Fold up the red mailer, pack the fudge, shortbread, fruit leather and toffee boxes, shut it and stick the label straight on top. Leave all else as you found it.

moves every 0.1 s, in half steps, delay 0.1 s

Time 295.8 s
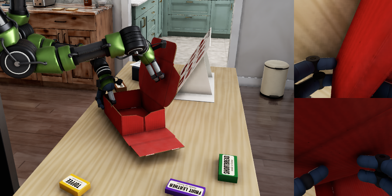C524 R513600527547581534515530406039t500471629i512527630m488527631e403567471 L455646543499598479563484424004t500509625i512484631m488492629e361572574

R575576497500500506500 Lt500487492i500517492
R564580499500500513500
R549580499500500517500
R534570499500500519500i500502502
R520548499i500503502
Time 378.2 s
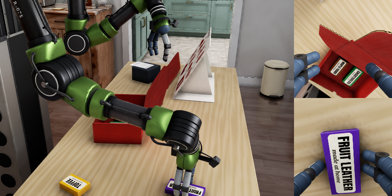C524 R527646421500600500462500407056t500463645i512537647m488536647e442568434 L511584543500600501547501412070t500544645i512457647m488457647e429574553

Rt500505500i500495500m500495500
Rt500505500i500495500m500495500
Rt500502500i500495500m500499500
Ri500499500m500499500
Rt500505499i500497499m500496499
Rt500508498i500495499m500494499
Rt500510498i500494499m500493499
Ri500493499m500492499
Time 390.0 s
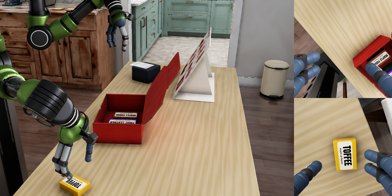C524 R452629423500600501446500416065t500458645i512541647m488541647e381574470 L467585577500600501561501421070t500544645i512457647m488457647e384574574

hold
R489508500498502499500 B500500500
R488520498
R490522499
R492512497500502500500
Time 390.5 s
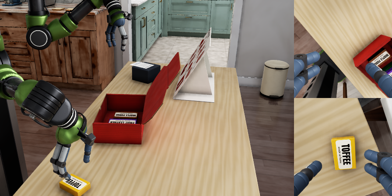C524 R450630423500600500445500416065t500458645i512541647m488541647e381573470 L466584577500600501561500421070t500544645i512457647m488457647e384574574

R494504500
hold
hold
hold
R494522504
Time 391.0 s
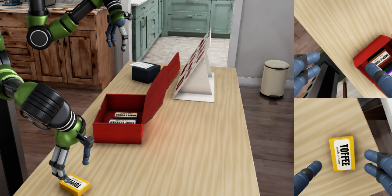C524 R450631423500600500445500417065t500458645i512541647m488541647e380573471 L466584577500600501561501421070t500544645i512457647m488457647e384574573

R491544507500498500500
R488558509
R492558506
R494554504
R496550501
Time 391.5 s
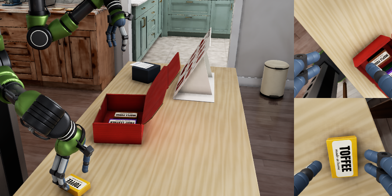C524 R448640424500600500446500416065t500458645i512541647m488541647e380573471 L466584577500600501561501421070t500544645i512457647m488457647e384574573

R497536501
hold
hold
hold
hold
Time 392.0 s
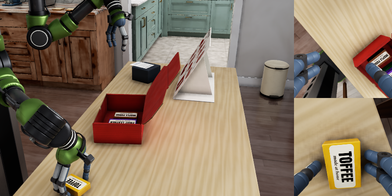C524 R448646425500600500446500416065t500458645i512541647m488541647e380573471 L466584577500600501561501421070t500544645i512457647m488457647e384574573

Rt500505500i500495500m500495500
hold
Rt500505500i500495500m500495500
Rt500505500i500495500m500495500
Rt500505500i500495500m500495500
Rt500505500i500495500m500495500
Rt500505500i500495500m500495500
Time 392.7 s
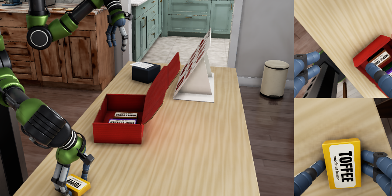C524 R448646425500600500446500416052t500466645i512534647m488534647e380573471 L466584577500600501561501421070t500544645i512457647m488457647e384574573

Rt500501500i500495500m500495500
Rt500501500i500499500m500499500
Rt500505499i500497499m500497499
Rt500509498i500495499m500495499
Rt500510498i500494499m500494499
Ri500493498m500493498
hold
Ri500492499
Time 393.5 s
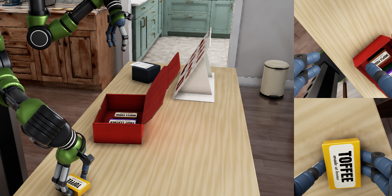C524 R448646425500600500446500416045t500469645i512531646m488531647e380573471 L466584577500600501561501421070t500544645i512457647m488457647e384574573

Ri500493499m500493499
R498498499
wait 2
R498480499
R497460501
R497432501
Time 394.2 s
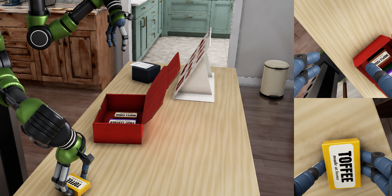C524 R448645424500600500446500416045t500469645i512531646m488531646e380573471 L466584577500600501561501421070t500544645i512457647m488457647e384574573

R497412501
R498396499
R498394499
R498418499
hold
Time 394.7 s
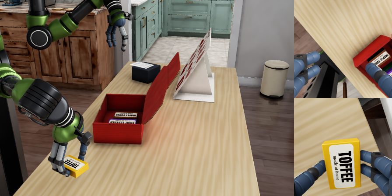C524 R448626424500600500446500416045t500469645i512531646m488531646e379573472 L466584577500600501561501421070t500544645i512457647m488457647e384574573

hold
hold
hold
hold
R513494552501492498500
R529490602501484498500
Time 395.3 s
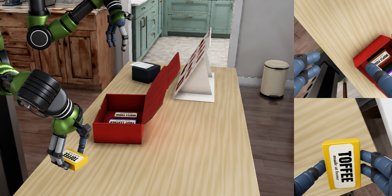C524 R448623424500600500446500416045t500469645i512531646m488531646e379573472 L466584577500600501561501421070t500544645i512457647m488457647e384574573

R541486646500476500500
R544486662500474500500
R543490666500472500500
R542492668501470498500
R542494668503470499500
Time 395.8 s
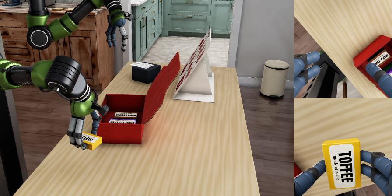C524 R457621452500600499460499409045t500469645i512531646m488531646e371572471 L466584577500600501561501421070t500544645i512457647m488457647e384574574

R544494669503470499500
R544492669503470499500
R544490669503472499500
R541486670503474499500
R541482670503478499500
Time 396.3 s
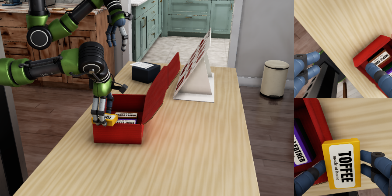C524 R465620481500600499477499403045t500469645i512531646m488531646e375573465 L466584577500600501561501421070t500544645i512457647m488457647e384574573

R541482670503480499500
R542486668503482499500
R539506663503482499500
R537524647503484499500
R526526605
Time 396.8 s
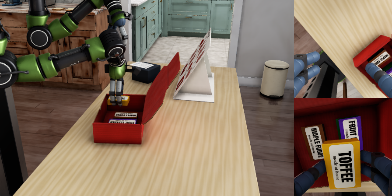C524 R474619517500600499492499400045t500469645i512531646m488531646e395573468 L466584577500600501561501421070t500544645i512457647m488457647e384574573

hold
R505506523
hold
hold
R498498499
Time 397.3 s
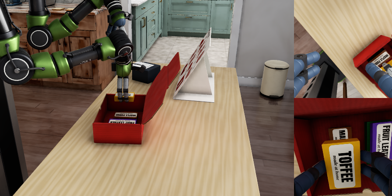C524 R476622528501600500495500400045t500469645i512531646m488531646e399573471 L466584577500600501561501421070t500544645i512457647m488457647e384574573

R498502499
R498528499502500501500
R499558497
R499582497
R499588497
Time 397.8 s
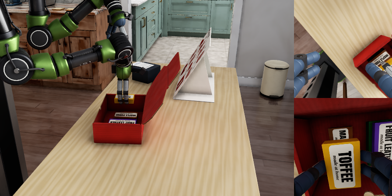C524 R477625528500600500495500400045t500469645i512531646m488531646e398573471 L466584577500600501561501421070t500544645i512457647m488457647e384574573

R498572499500498500500
R498552499
hold
hold
hold
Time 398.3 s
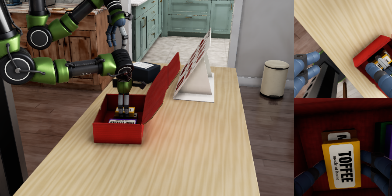C524 R477639528500600500496500400045t500469645i512531646m488531646e399573471 L466584577500600501561501421070t500544645i512457647m488457647e384574573

hold
R498500499t500506499i500494499m500495499
R498500499t500502500i500498500m500498500
Rt500499500i500501500m500501500
Rt500498500i500502500m500502500
Rt500497500i500504500m500504500
Rt500496500i500504500m500504500
Rt500492500i500507500m500507500
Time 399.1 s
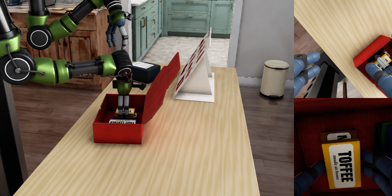C524 R477639528500600501496501400051t500466645i512534647m488534647e399573471 L466584577500600501561501421070t500544645i512457647m488457647e384574573

Ri500506500m500506500
hold
hold
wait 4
R498496499
R498484499
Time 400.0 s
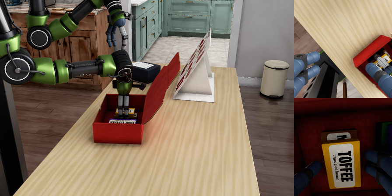C524 R477639528500600501496500400065t500459645i512540647m488540647e399573471 L466584577500600501561501421070t500544645i512457647m488457647e384574573

R498468499
R498448499
R498432499
R498418499
R498414499
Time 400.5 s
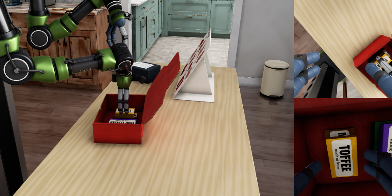C524 R477631528500600501496501400065t500459645i512540647m488540647e399573471 L466584577500600501561501421070t500544645i512457647m488457647e384574573

R498434499
R499460497
hold
hold
R498498499
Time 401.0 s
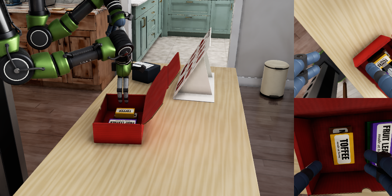C524 R477621527500600501496501400065t500459645i512540647m488540647e399573471 L466584577500600501561501421070t500544645i512457647m488457647e384574573

hold
Lt500501500
Lt500505501i500495501m500495501
Lt500515502i500486502m500486502
Lt500524501i500476501m500476501
Lt500524500i500475499m500475499
Lt500515499i500482498
Lt500509498m500491498
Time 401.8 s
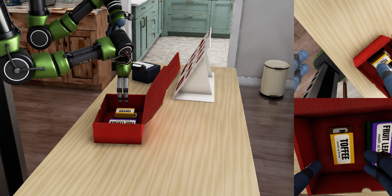C524 R477621527500600500496500400065t500459645i512540647m488540647e399573471 L466584577500600501561501421115t500567647i512435648m488435648e384574573

Li500497499
hold
Rt500499500i500501500m500501500 Lt500501500
Rt500495501i500505501m500505501
Rt500484502i500516502m500516502
Rt500477502i500525501m500525501
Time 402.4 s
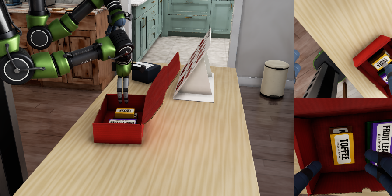C524 R477621527500600500496500400076t500453646i512546648m488546648e399573471 L466584577500600501561501421126t500576645i512426646m488426646e384574573

Rt500472499i500524500m500524500
Rt500481498i500517498m500517498
Rt500489498i500511498m500511498
hold
hold
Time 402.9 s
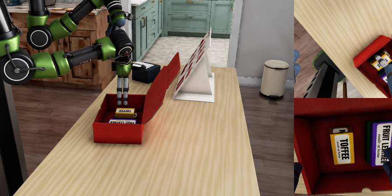C524 R477621527500600500496500400126t500425646i512572647m488572647e399573471 L466584577500600501561501421126t500575646i512426646m488426646e384574573

R504486484505498491500t500504500i500496500m500496500 L508496496501508490500t500495500i500504500m500505500
R508474467511496483500t500512500i500488500m500488500 L518496492501516479500t500488500i500512500m500512500
R511468451515496476500t500512500i500488500m500488500 L526502488501522468500i500512500m500512500
R512472443516494472500t500511499i500489499m500489499 L531512485499526466500t500489500i500511500m500511500
R513480439517494470500t500511500i500489500m500489500 L533522486498526463500t500489500i500511500m500511500
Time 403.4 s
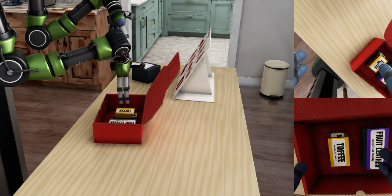C524 R478618523509599506498506400109t500436646i512562647m488562647e395573469 L469584576511599501554495416109t500564646i512438647m488438647e382573573

R514484437518494468500t500511500i500489500m500489500 L537526486498526463500t500489500i500511500m500512500
R514488437520494469500t500512500i500488500m500488500 L539530486496526463500t500489500i500511500m500511500
R515488435520494469500t500511499i500489498m500489498 L541530485496526464500t500489500i500511499m500511498
R515486433520494469500t500508497i500495498m500495498 L544532484494528464500t500489496i500510496m500508498
R518484432520494469500t500505500i500496500m500496500 L548532483492528463500t500495498i500505499m500505498
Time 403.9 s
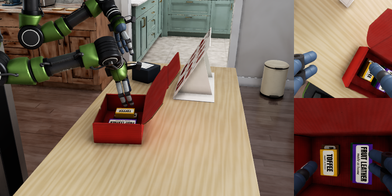C524 R482615509530593521506520402074t500454645i512544645m488545645e382574464 L479590573536593494533481408073t500546645i512456646m488456645e375573571

R518484432520492469500t500504497i500496497m500496497 L551528482491528465500t500496497i500503499m500502499
R519484430519492471500t500504500i500496500m500496500 L548524483489526464500t500497501i500503499m500504498
R519482428519492471500t500506500i500495500m500495500 L545522486489526466500t500498498i500502498m500502498
R517482428521494471500t500501500i500499500m500499500 L539520491487526466500t500498500i500501500m500502500
R517482428521494471500t500503499i500498499m500497499 L532518492487528466500t500495498i500503500m500503500
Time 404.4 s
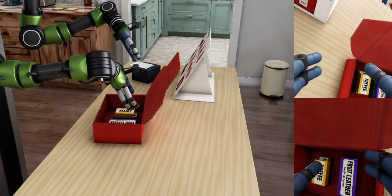C524 R487611496546581536516531407062t500460644i512540645m488540645e378573465 L489596569554581479509469405064t500541643i512460643m488460643e377573571

R517482428521494471500t500505499i500496499m500496499 L527516495484528467500t500501499i500499499m500499499
R517482430521494471500t500506499i500496499m500496499 L525516496484528467500
R517484430523494472500t500497500i500502500m500502500 L524516498482526468500
R518486432523494472500t500494499i500504499m500504499 L522516497481526470500
R517486434523492472500 L522516499479526469500
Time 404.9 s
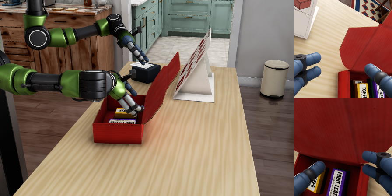C524 R490608483558566548526540412058t500462643i512538644m488537644e380574466 L494598568564566461486460409065t500542642i512459643m488460642e381573571

R517486434523492472500 L522516497478526471500
R518486437523494472500 L524516498478526471500
R520488439523494472500 L525518494476528472500
R523492442523494472500 L528518493475528474500
R530496451522494474500 L532520488475526474500
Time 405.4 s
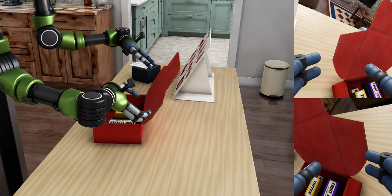C524 R495605470566543561540548422066t500458642i512541643m488541643e390574462 L500602567566543438459452423066t500542642i512459643m488459642e394574577

R534500463521494478500 L534522482478524477500
R527500478516496485500 L525516483485516484500
L515508488490510492500
hold
hold
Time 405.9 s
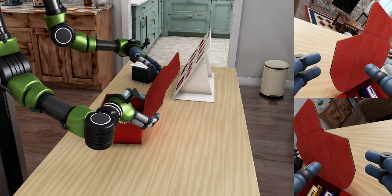C524 R500605465568530567547551428066t500458642i512541643m488541643e398573457 L505605564562529427446449433066t500542642i512459643m488459642e404573581

hold
hold
hold
hold
L497500501
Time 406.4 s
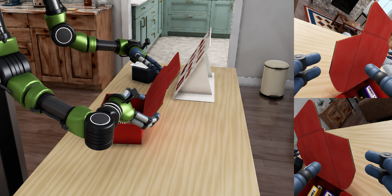C524 R500605465568530567547551428066t500458642i512541643m488541643e399573457 L505605564562529427446449433066t500542642i512459643m488459642e405572582

L497500501
hold
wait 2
R514504515 L512506485
R530510530499500497500 L526512469
R540516542 L534516457503500499500
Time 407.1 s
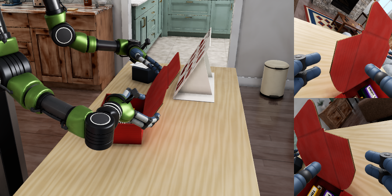C524 R500605466568530567547551428066t500458642i512541643m488541643e399573457 L505605564562529427446449433066t500542642i512459643m488459642e405572582

R542518543t500504494i500496494m500496494 L537516456t500496494i500504494m500504494
R539516539t500505493i500495493m500495493 L534516459t500495493i500505493m500505493
R532514535t500505493i500496493m500496493 L531514462500500500500t500495493i500505493m500505493
R521508524t500504493i500496493m500496493 L520508473t500496493i500505493m500504493
Rt500505494i500496494m500496494 Lt500496494i500505494m500505495
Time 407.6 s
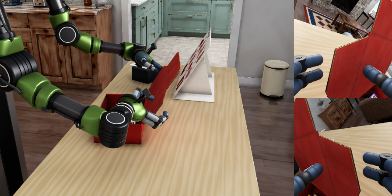C524 R509609474569529566548550428055t500463635i512535636m488535636e405572457 L513609555562530427446450433054t500536635i512465635m488465635e411571582

Rt500505496i500495496m500495496 Lt500495496i500504496m500505497
Rt500505498i500495498m500495498 Lt500495498i500504499m500505499
Rt500504499 Lt500495500i500505500
Rt500505500i500495500m500495500 Lt500495500i500505500m500506500
Rt500505500i500495500m500495500 Lt500495500i500505500m500505500
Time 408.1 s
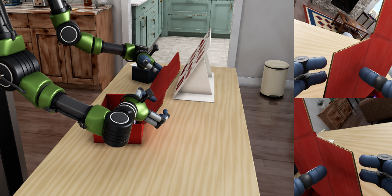C524 R510609475569529566548550428041t500470629i512529630m488529630e405571457 L514609554562530427446449433040t500529630i512472631m488472631e412571582

Rt500505500i500495500m500495500 Lt500495500i500505500m500505500
Rt500505500i500495500m500495500 Lt500495500i500505500m500505500
Rt500505500i500495500m500495500 Lt500495500i500505500m500505500
Rt500505500i500495500m500495500 Lt500495500i500505500m500505500
Rt500505500i500495500m500495500 Lt500495500i500505500m500505500
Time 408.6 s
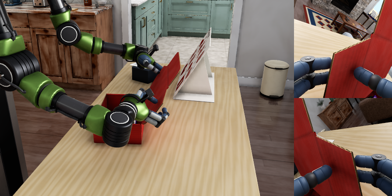C524 R510609475569529566548550428026t500478630i512521631m488521630e405571457 L514609554562530427446449433026t500522630i512479631m488479631e412571582

Rt500505500i500495500m500495500 Lt500495500i500505500m500505500
Rt500505500i500495500m500495500 Lt500495500i500505500m500505500
Rt500505500i500495500m500495500 Lt500495500i500505500m500505500
Rt500505500i500495500m500495500 Lt500495500i500505500m500505500
Rt500505500i500495500m500495500 Lt500495500i500505500m500506500
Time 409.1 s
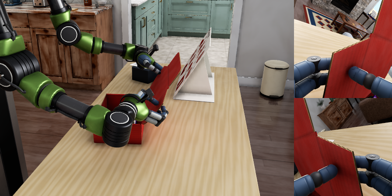C524 R510609475569529566548550428013t500485629i512515631m488515630e405571457 L514609554562530427446449433013t500515630i512485631m488486631e412571582

Rt500505500i500495500m500495500 Lt500499500i500505500m500506500
Rt500501500i500499500m500499500 Lt500498498i500501499m500501499
Rt500503498i500498499m500498499 Lt500495497i500502498m500502498
Rt500505496i500496497m500497497 Lt500493495i500503497m500503497
Rt500507495i500495496m500495496 Li500504497m500504497
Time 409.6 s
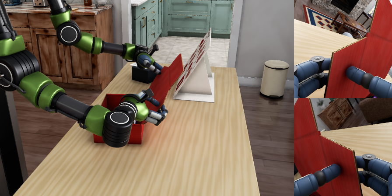C524 R510609475569529567548550428007t500488630i512512631m488512631e405571457 L514609554562530427446449433006t500513629i512489631m488489631e412571582

R496496501499500496500t500505496m500496497 L494496500501500496500t500494497i500505498m500505497
R493494502496500492500t500506497i500495498m500495498 L489494500503500491500i500505498
R489492502496500488500t500505498 L485490501503500486500
R483488505494500487500 L482488498505498487500
R478486507492502487500 L478486496507496486500
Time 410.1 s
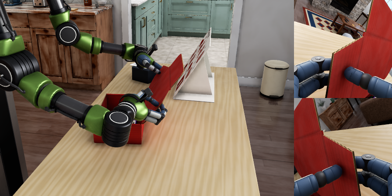C524 R510608475569528566550548428003t500490628i512511630m488510630e404572457 L513608553563528427444452433003t500510628i512490630m488491630e410571581

R475484510488506485500 L473484492512492485500
R467482514483512483500 L465482490517482483500
R462480518479518482500 L460480486524474481500
R456480522476522479500i500495497m500495498 L454480481527466478500t500497499i500505497m500506497
R453482524476524479500 L452482481527462478500
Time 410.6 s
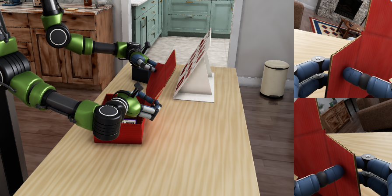C524 R504605477577526559550535420000t500493627i512510630m488510630e391574463 L508605553573527437446466423001t500508626i512490630m488490630e394574576

R455486526476530483500t500501500i500494497m500494497 L451486478526462480500t500499501
R456488529477536487500t500501501 L451488476524460485500i500505498
R455492531479544494500 L452492474524460492500
R455496531477550498500i500496499 L452496474522460497500t500498500
R455500531478552503500t500502499 L454500475522460499500m500505498
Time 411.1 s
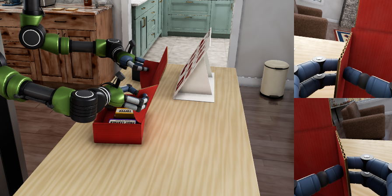C524 R497603481589526539535518408000t500493628i512509629m488509630e374573469 L500603549588527461464485408000t500508628i512492629m488491630e375572572

R458504529480552503500 L456502476521462501500t500497499
R459506526487538506500 L459506479513472505500i500504499m500506497
R463508521497522509500 L462508482504484508500
R469508516502510511500 L467508486494492511500
R471510515506504513500 L469510487491496514500
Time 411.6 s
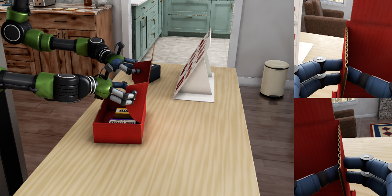C524 R489603485595532508505508400000t500492628i512508629m488509630e353568465 L491604545593533485485495401000t500508629i512492629m488492630e357568577

R469512515508502513500i500497499 L469514487488498515500t500496498m500506496
R467516514510502514500 L465516490488498515500
R464520512510500514500 L462520493489498513500
R462524510510500512500 L462524495489498513500
R461528507510500512500 L461528497489500513500
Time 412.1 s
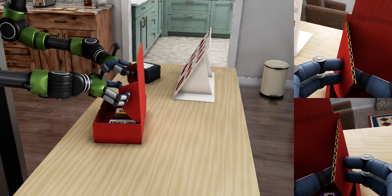C524 R483606487592539507503512401001t500491628i512509629m488510630e349566464 L486606544591539484488488401000t500509630i512492629m488491631e354567579

R462532505512502513500 L461532497489500513500
R463536504510502512500 L462536499491500514500
R463540504510500514500 L462540499493500514500
R465544502508500513500 L464546500493500514500
R467548503508500513500 L467550499495500515500
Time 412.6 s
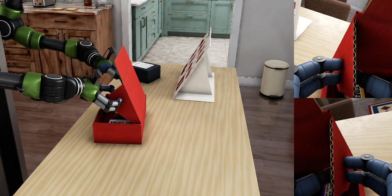C524 R475612488588546510501520402001t500491629i512509629m488510630e344564464 L478612544587546482490480402000t500509630i512492629m488491631e349564579

R469552504505500515500 L470552500495500515500
R473552503505500515500 L475552499495500515500
R482538502 L481540500
R491522501t500504498m500494496 L490524499t500495496i500503499
hold
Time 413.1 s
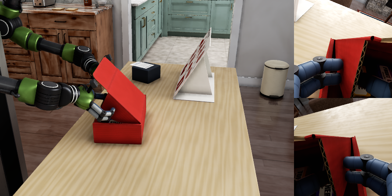C524 R470621489584553511499523403000t500491629i512509629m488509630e343563464 L472621544583552481492477403000t500509629i512492629m488492630e348564578

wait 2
Rt500503499i500498500m500496498
Rt500501499i500499500m500498499
R500500500t500499500i500501500m500501500
Rt500498500i500502500m500502500
Rt500496500i500504500m500504500
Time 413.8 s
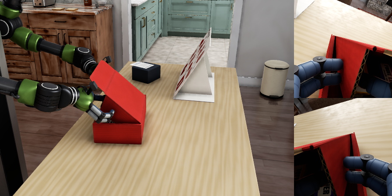C524 R470622489584553511499523403002t500491629i512509629m488510630e343563464 L472622544583553481493476403000t500509629i512492629m488492630e348564578

R500500500t500495500i500505500m500504500
Rt500487500i500513501m500513500
Rt500482501i500518501m500520500
Ri500515501m500521499
Rt500490500m500514499
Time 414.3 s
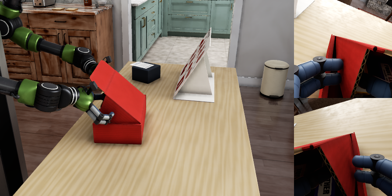C524 R470622489584553512499523403038t500473630i512526630m488529630e343563464 L472622544583553481493476403000t500509629i512492629m488492630e348564578

Rt500496500m500502500
Rm500497501
Rm500495501
Li500502500m500506496
hold
